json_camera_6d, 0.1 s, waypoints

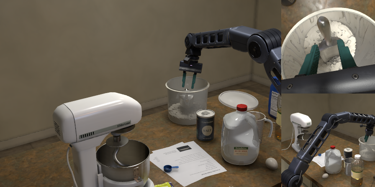R 241 -41 1911, -12 97 19, -97 -16 18, 36. Camera 891, -4 -93 -38
{"arm": {"position": [0.241, -0.041, 1.911], "rotation": [-0.207, 0.159, -0.965, -0.970, -0.159, 0.182], "gripper": 0.036}}

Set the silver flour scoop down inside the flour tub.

{"arm": {"position": [0.240, -0.116, 1.881], "rotation": [-0.209, 0.147, -0.967, -0.970, -0.155, 0.186], "gripper": 0.036}}
